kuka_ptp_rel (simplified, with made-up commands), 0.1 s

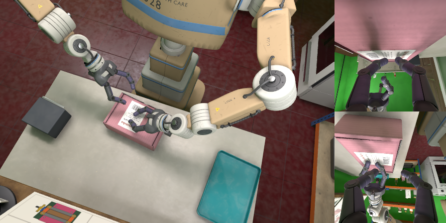R joints 91 36 -101 112 -39 3 -14, 373 -42 137, 5 66 -75, -100 2 -4, 52, tips 0 -35 146, 0 33 147. L joints 93 21 -126 84 -7 25 -16, 434 13 93, -4 -76 -64, 100 -5 0, 15, tips 0 19 149, 0 -12 147. Torso joints 480. Base. Camera 649 189 854, -35 -9 -93, -40 92 6

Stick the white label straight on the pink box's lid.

R: PTP_REL {A1 2.10, A2 2.76, A3 0.01, A4 0.85, A5 -2.27, A6 2.59, A7 0.00}
R: GRIP(59.9)
L: PTP_REL {A1 -0.47, A2 0.41, A3 0.83, A4 0.35, A5 -0.87, A6 -0.33, A7 -0.65}
L: GRIP(8.5)
